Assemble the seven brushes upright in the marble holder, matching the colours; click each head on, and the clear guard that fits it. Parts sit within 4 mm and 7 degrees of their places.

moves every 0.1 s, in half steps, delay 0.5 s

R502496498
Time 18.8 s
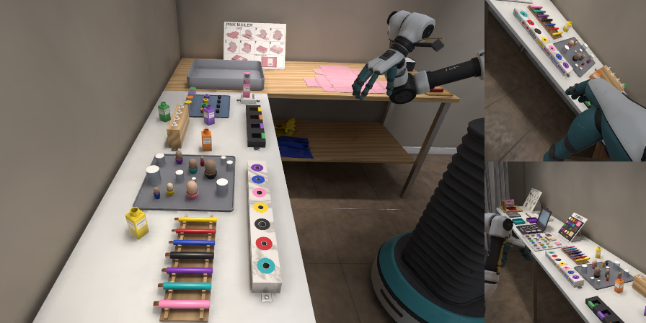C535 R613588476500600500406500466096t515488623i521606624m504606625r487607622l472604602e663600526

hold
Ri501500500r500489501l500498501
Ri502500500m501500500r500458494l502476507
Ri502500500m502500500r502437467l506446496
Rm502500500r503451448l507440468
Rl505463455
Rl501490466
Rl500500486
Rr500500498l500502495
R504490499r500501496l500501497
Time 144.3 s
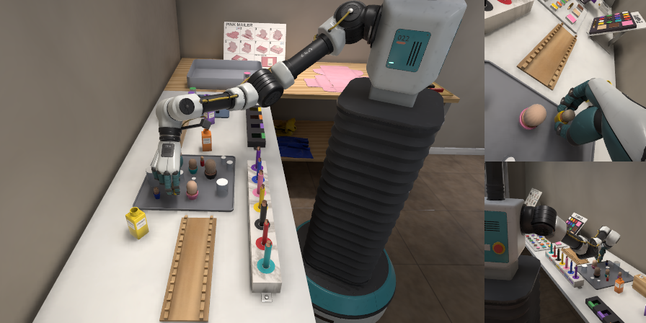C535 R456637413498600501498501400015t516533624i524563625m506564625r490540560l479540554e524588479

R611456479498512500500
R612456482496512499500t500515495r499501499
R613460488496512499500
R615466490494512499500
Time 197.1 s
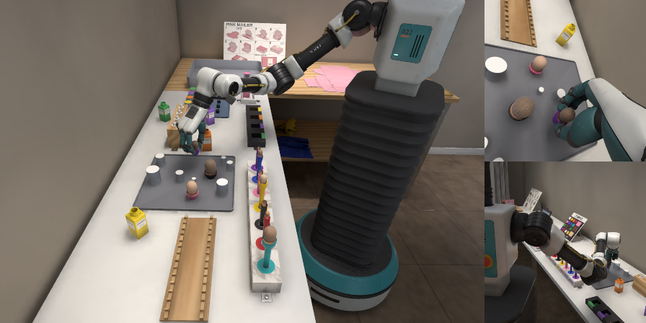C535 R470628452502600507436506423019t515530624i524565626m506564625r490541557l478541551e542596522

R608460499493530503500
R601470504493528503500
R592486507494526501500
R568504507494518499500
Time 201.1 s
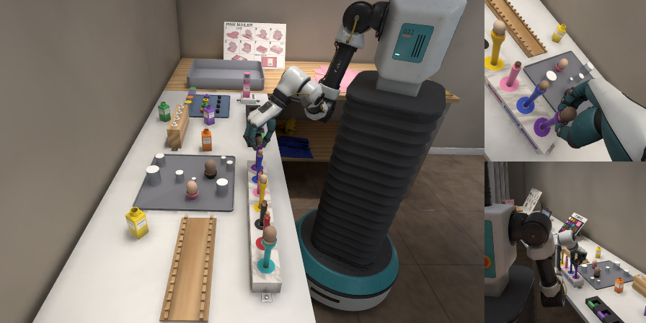C535 R518622448497600497408496461018t515532624i524565625m506563624r490543556l478542551e581619513

hold
R504502499
hold
hold
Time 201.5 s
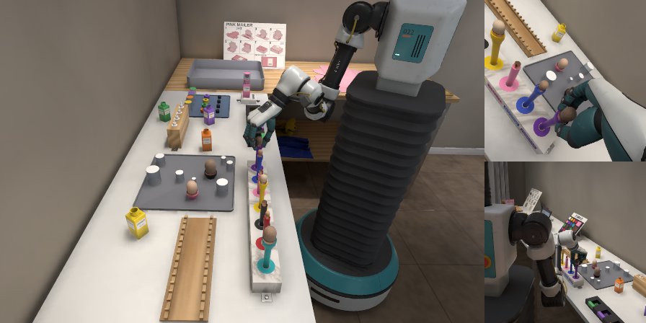C535 R518622448498600498408497461018t515532624i524565625m506563624r490543556l478542551e580619512

hold
Rt502517494i499491497m500492497
Rt499500500i500499500m500499500
Rt500498500i500502500m500502500
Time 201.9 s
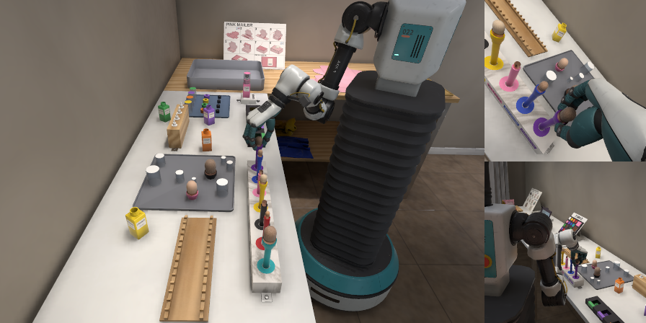C535 R518622448498600498408498461018t515531624i524565625m506563625r490543556l478542551e581618512

Rt500497500i500504500m500504500
Rt500490500i500511500m500511500r500499502l500499501
Rt500484500i500514500m500516500r500497503l501497503
Rt500489500i500508500m500510500r500498506l500499504
Rt500496500i500502500m500503500r500499504l501499503
Rl501499505
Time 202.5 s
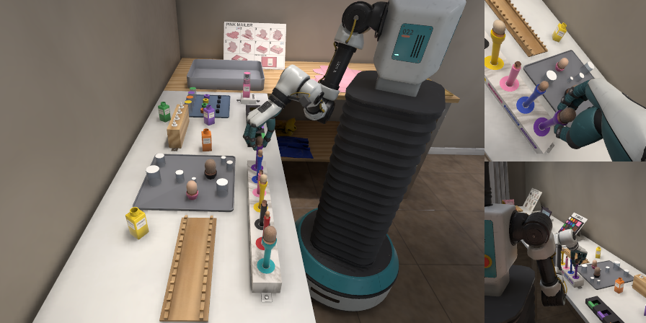C535 R518622448499600498408498461022t515529624i524567625m506565625r490543556l478542551e581618512

Rr500500502l501499504
R502486500r500500502l500500504
R502468500r500500502l500500502
R500450498r500500502
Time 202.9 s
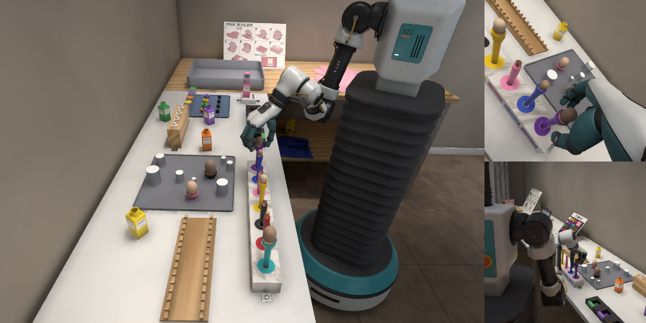C535 R518623448499600499408498461049t515515624i524579625m506579625r490540561l478540554e581619512

R501436496r500500502
R486436484502494500500
R459446463504486501500
R432470446506478499500
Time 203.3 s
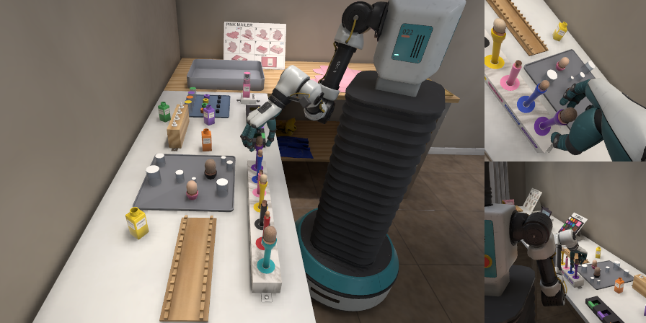C535 R518621448499600499408498461047t515516624i524578626m506578625r490540564l478539559e580618511

R414496440506476499500
R410516441506474499500
R408528443504474499500
R407534447500474498500
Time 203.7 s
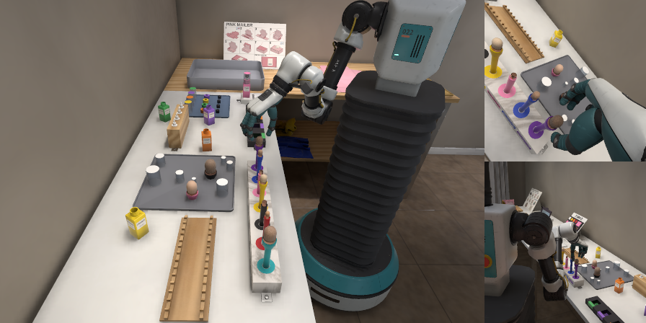C535 R516610446499600499409498458047t515516624i524578626m506578625r490540566l479539560e572614503

R408540453498474500500
R410544457496474501500
R413550462494474501500
R424552470494476501500
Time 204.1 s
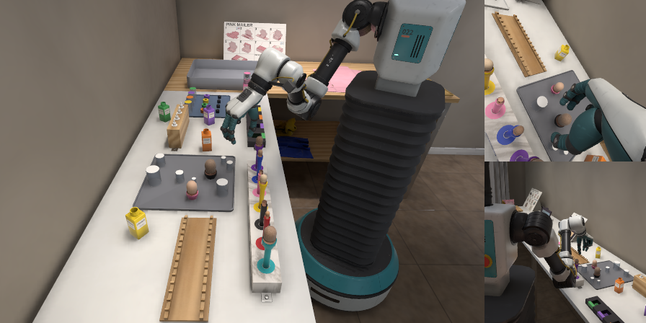C535 R498610434500600504418502443047t515516624i524578626m506578625r490540566l479539560e558605496

R441554478493480503500
R462550486495488503500
R481544493495494503500
R494530497
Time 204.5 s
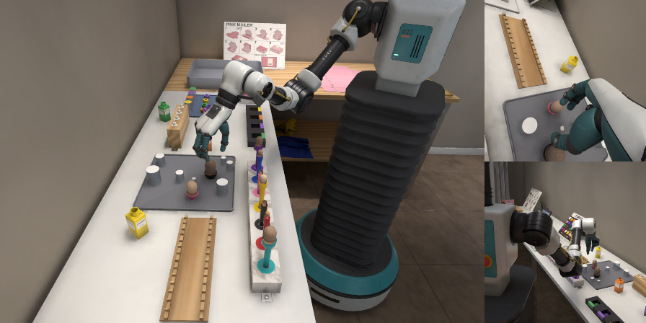C535 R479619424501600504430503429047t515516624i524578626m506578625r490540566l479539560e549595490

R500514500
R502502500500500500500
hold
hold
